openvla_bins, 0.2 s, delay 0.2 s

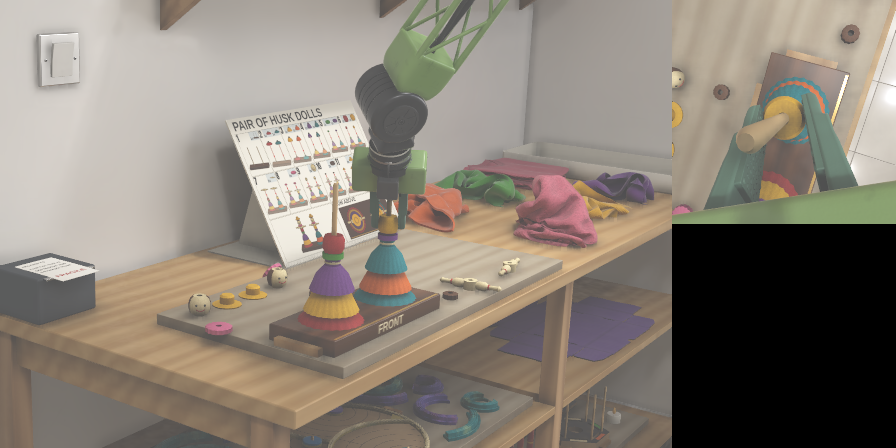R 83 1 1783, 2 73 69, 99 6 -9, 31. Camera 1389, 3 -97 -24

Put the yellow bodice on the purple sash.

128 128 128 129 128 127 119
